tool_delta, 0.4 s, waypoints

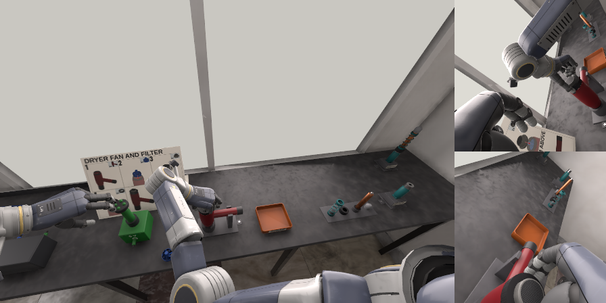R -82 623 345, 0 100 0, 98 0 19, 55, tips 15 11 125, 23 81 126, 6 81 126, -10 40 66, -22 39 60. L -352 468 234, 17 93 34, -78 34 -53, 50, tips 15 -14 125, 23 -79 125, 6 -80 125, -10 -40 66, -21 -39 59. Base. Camera 812, 0 69 72, 100 0 0

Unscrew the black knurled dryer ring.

R500500500500500500481t503540489i499481496m499479494r500500497l501500497 L500500500500500500501t501500500i500500500m500500500r500500500l500500500 B500500500
